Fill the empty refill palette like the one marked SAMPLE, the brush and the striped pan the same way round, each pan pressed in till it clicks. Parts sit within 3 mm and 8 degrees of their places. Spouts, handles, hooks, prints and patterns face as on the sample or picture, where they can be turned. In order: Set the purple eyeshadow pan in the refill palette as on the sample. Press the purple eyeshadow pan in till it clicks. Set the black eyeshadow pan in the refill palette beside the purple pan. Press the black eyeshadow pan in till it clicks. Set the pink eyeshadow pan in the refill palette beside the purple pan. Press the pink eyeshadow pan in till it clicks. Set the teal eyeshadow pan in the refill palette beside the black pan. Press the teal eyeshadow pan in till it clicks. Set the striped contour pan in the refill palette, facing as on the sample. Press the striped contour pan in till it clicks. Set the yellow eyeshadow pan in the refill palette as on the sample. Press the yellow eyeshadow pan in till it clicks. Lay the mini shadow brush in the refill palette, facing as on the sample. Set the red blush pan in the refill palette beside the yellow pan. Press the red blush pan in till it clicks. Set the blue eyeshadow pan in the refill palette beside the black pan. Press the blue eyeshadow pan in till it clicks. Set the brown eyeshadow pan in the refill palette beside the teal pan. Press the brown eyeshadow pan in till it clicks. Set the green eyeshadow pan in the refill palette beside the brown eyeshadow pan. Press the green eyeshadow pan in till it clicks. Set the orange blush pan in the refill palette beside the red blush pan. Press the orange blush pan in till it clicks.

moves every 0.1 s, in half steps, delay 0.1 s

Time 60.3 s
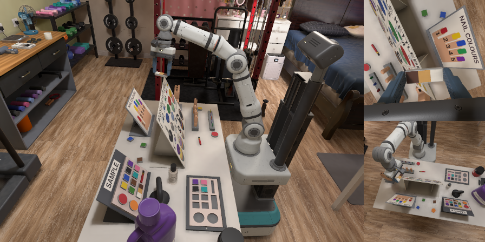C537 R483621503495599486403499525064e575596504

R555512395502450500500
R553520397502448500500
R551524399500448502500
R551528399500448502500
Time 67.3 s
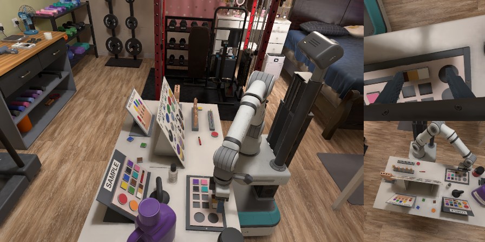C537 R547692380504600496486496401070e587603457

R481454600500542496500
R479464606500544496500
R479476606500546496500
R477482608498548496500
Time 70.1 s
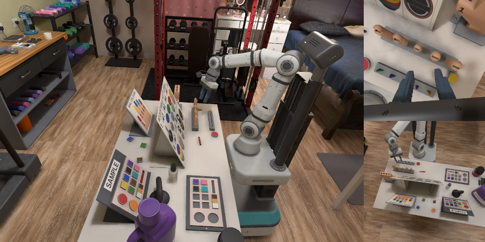C537 R541674539477597489457499590034e626591490

R509560586500542500500
R501572568500536502500
R497572546502530502500
R494562530502524500500
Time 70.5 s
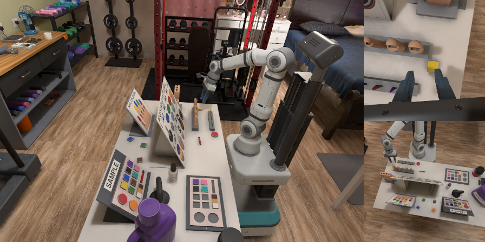C537 R542688556473596496486500599034e615590497

R494546516502518500500
R496532510500510500500
R498516504500504502500
hold
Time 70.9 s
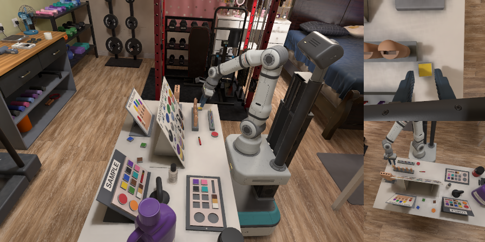C537 R542695559473596499495500600034e611589501

hold
hold
R498508500
R496518500500502498500
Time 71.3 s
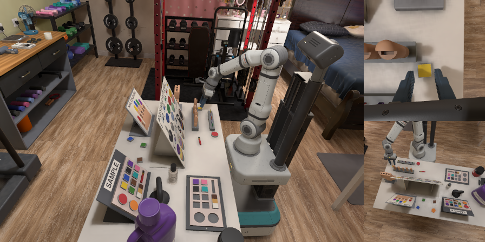C537 R542695559472596499495500600034e611589501

R494526500
R496524500
R498518500
R500512500
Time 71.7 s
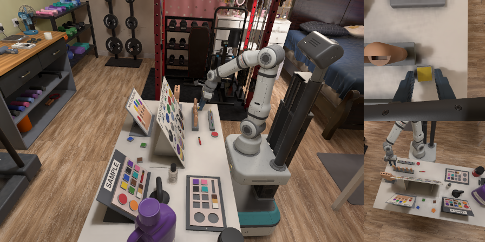C537 R541700559473596499496500600034e609589504

hold
R500502500
hold
R500500500500500500488
hold
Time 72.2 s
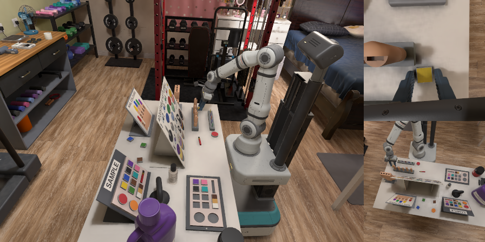C537 R541701559473596499496500600034e608590505

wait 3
R500500500500500500494
hold
hold
R504484504
R508464508
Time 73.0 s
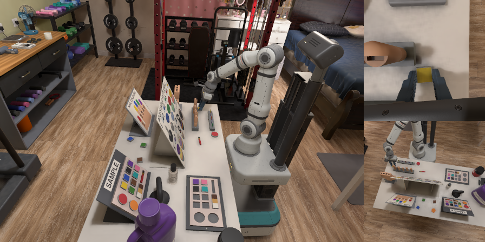C537 R541701559473596499496500600026e608590505

R512440512
R514424512502500498500
R510406504
R502396490502502498500
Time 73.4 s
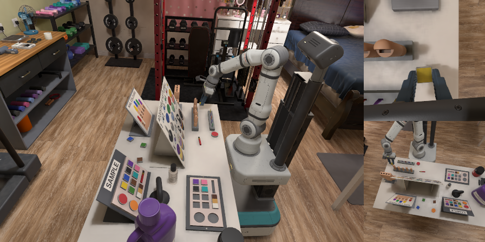C537 R543691561473596500496499600026e613589499

R486404460502502496500
R471424432
R463452408500500496500
R461476396500500496500
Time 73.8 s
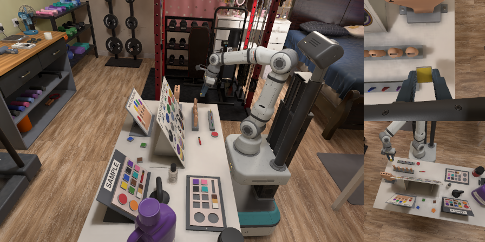C537 R541671554476597502497497600026e621590492

R463492388500502496500
R469502386500502496500
R475506384
R477510384500500498500
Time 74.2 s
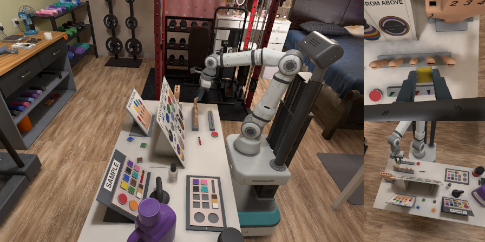C537 R533668532479598503498496600026e629591493

R479512384500500496500
R481514382500500496500
R485514382500500496500
R489514382500502498500
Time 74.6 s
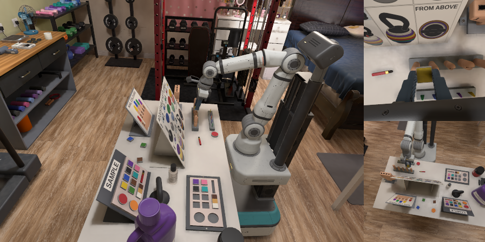C537 R529670505481598505499495600026e630591502

R491516382500502498500
R493516380500500498500
R497516380500500498500
R499516382500500498500
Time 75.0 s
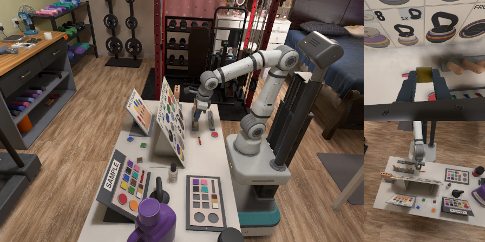C537 R527673481482598507500493600026e621590505

R499518382500502498500
R501518382
R503518380
R505518382500500500500
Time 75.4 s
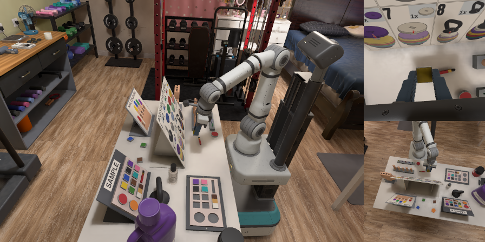C537 R527676460483598508501492600026e612589502

R505520382
R505520382500500500500
R505520382500500500500
R505522382
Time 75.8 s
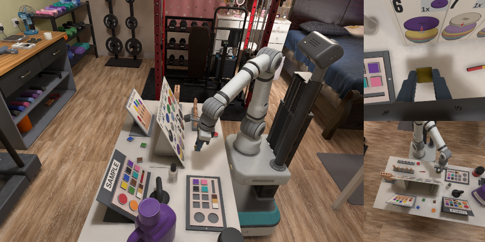C537 R528679436483598509501491600026e601590492

R507526382500500500500
R507528382
R505530384500500500500
R501534386
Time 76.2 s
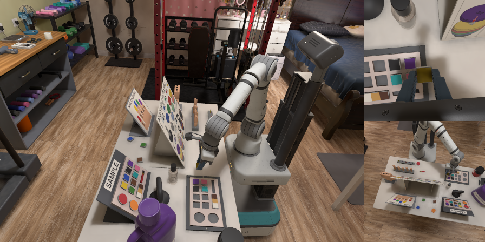C537 R529683412483598510502490600026e592594477

R497538394
R495540404
R491538422498500502500
R489536440
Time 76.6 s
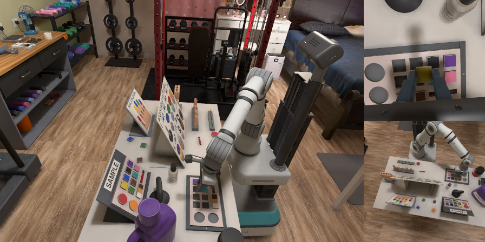C537 R528691388483598510502490600026e584604456

R492528460
R494520474500500500500
R496510488
hold
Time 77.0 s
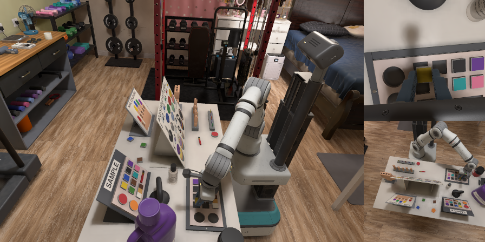C537 R527696381482598510502491600026e582608451

hold
hold
R498504500500500498500
R498510500500500496500
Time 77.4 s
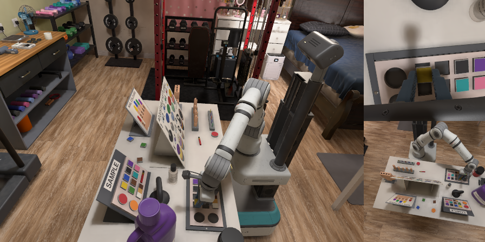C537 R527697381482598510502490600026e582608451

R496512500
R494510500
R492506498
R492504494
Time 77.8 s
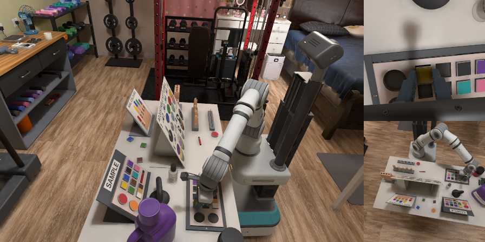C537 R526699380484598510502491600026e580609450

R494506494
R498504498
hold
hold
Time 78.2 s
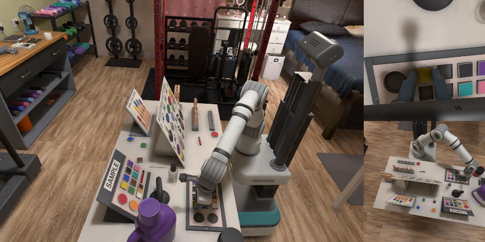C537 R525700380484598510502490599026e580610449

hold
R498502498500500500510
R498502498500500500508
hold
R500498502
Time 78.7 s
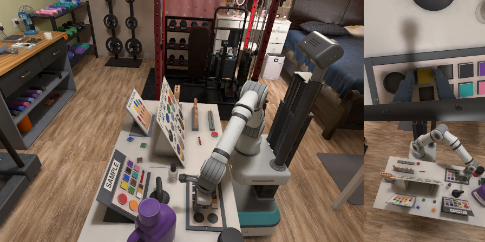C537 R525700380484598510502490599036e579610449

R502490504
R500484508
R492486524
R488494540
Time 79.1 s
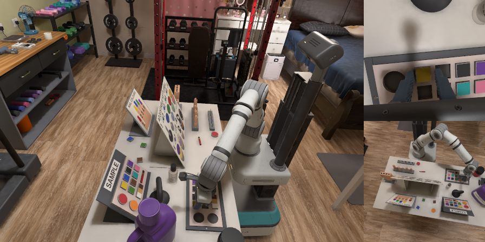C537 R524698382484598510502490599034e580609451

R490502532
R496510514
R500516502
R500518500
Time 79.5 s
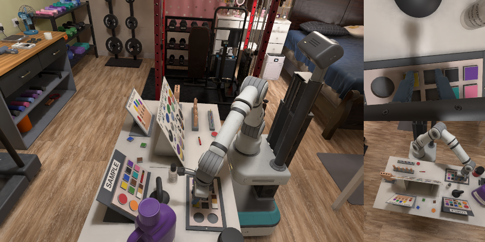C537 R523699386484598510502490600034e580607453

R500522500
R500524500
R500524500502500500500
hold
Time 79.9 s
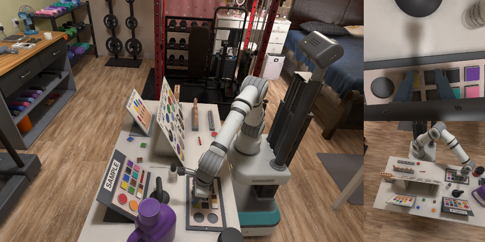C537 R523699386484598508502492600034e580607453

hold
R500506502504502498500
R502488506504504498500
R506466524504514496500
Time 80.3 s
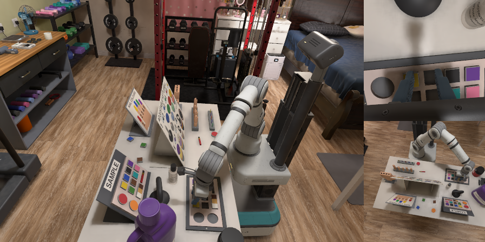C537 R523699386484598508503492600034e580607454

R513446548500526494488
R517450578496538490500
R519464598494544488500
R521478610494550486500
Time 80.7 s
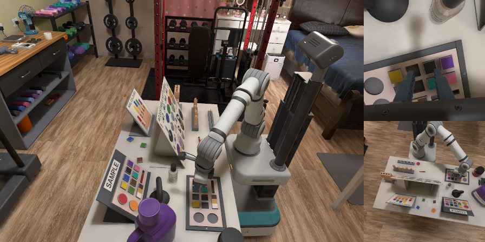C537 R526690398491599509522493597027e582602461

R521488612492552486500
R517496612490554486500
R515498612490554486500
R513500610488554488500
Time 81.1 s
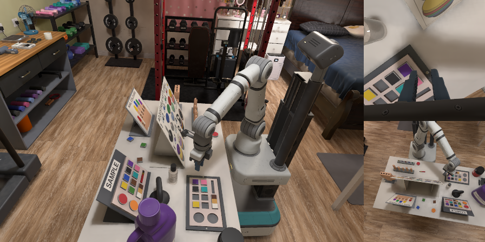C537 R530688421503600503556495583022e588595478

R513502610488554490500
R513504610488554492500
R511504610488552494500
R509506610486550496500
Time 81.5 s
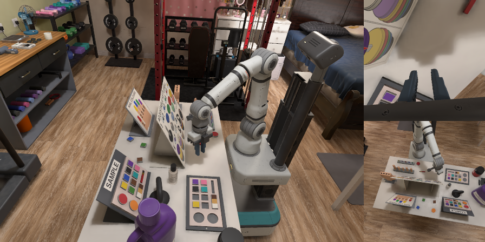C537 R532689444509599491583497556022e597591492

R509510610488550498500
R509514604488546498500
R507518594490538500500
R505520578492530500500
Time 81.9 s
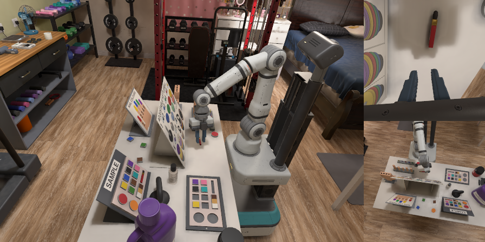C537 R535691466506597478597500525022e609589500

R505522562496524500500
R505520544498514500500
R502516528498508500500
hold
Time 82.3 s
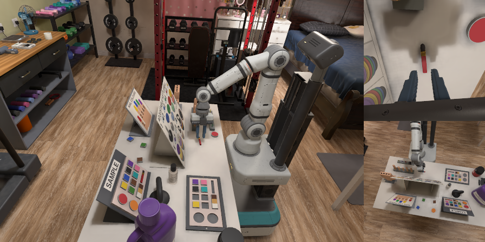C537 R536695477502597474599501510022e613589501

R500504504
hold
R500500500
R500500500
R500508498
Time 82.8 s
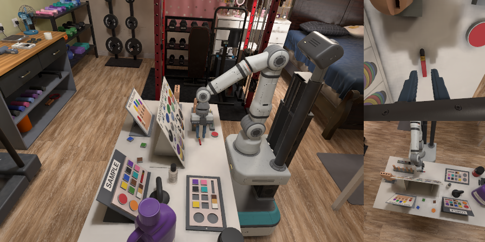C537 R536696478502597474600500509022e613589501

R500518496
R498524494
R500524496
R500518498
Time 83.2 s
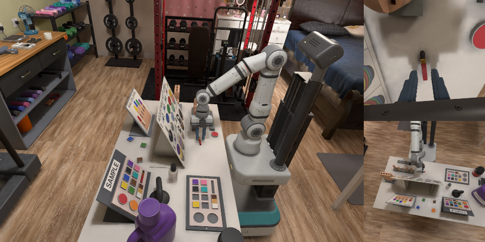C537 R536700478502597474600500509022e610589501

R500512500
hold
hold
hold
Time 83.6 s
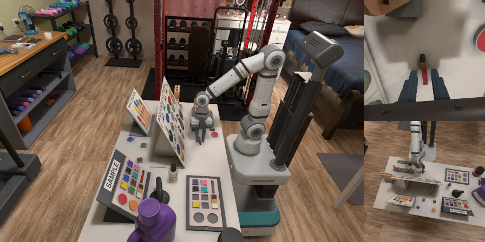C537 R536702477502597474600500509022e608589501

R500500500502500500494
hold
hold
R500498500500500500494
hold
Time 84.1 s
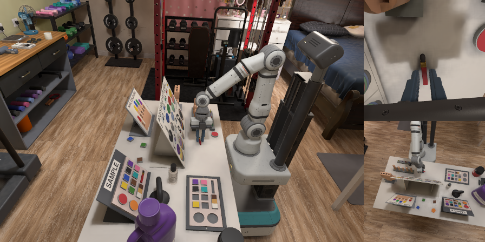C537 R536702477502597475600500509016e608589501

R500500500500500502497
hold
hold
R500500500500500498497
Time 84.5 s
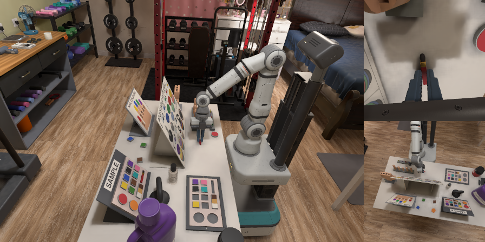C537 R536702477501597475600501509008e609589501

hold
hold
R500486492
R502470484
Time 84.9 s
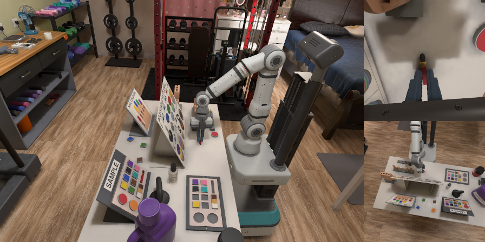C537 R536702477502597475600500509008e609589501

R502454468498502500500
R503448454
R503448430498504498500
R505452412
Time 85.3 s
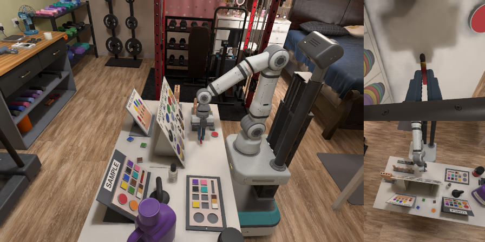C537 R536694471502597474600500509008e613589502

R505464400498504496500
R507474394498506496500
R509486390498506496500
R513494390496506498500
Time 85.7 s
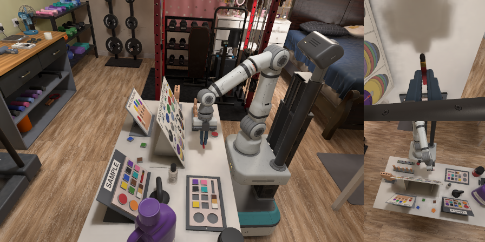C537 R537686452503596474600498505008e612589502

R517500392496504498500
R519506392496504496500
R519512392496506496500
R519520394
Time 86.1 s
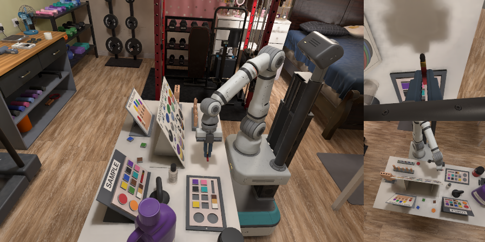C537 R540686427504596472600496502008e603590495

R519528402496504498500
R517534412496504498500
R511538430
R509536446
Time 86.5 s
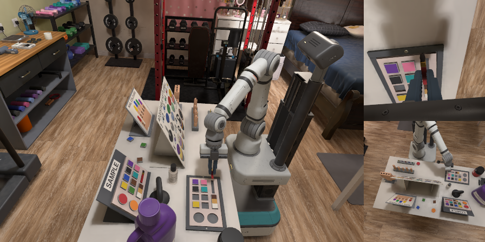C537 R544690409504595470600495499008e598591487

R506528464
R502520476
R500510488
R500504496
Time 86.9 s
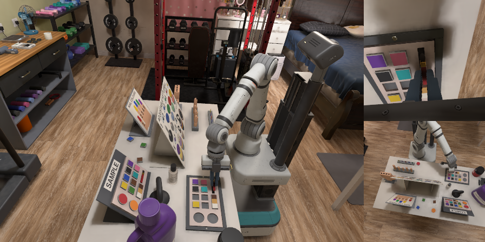C537 R545696401504595470600495498008e594593480

hold
hold
R498506502500502498500
R498512502
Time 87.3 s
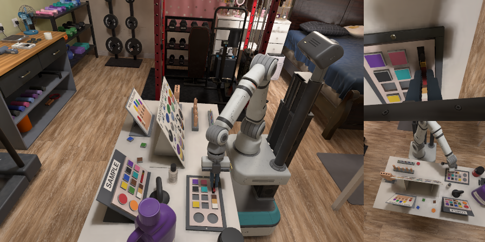C537 R545697400504595470600495498008e593593480

R498514502
R500510502
R498506504
R498504506
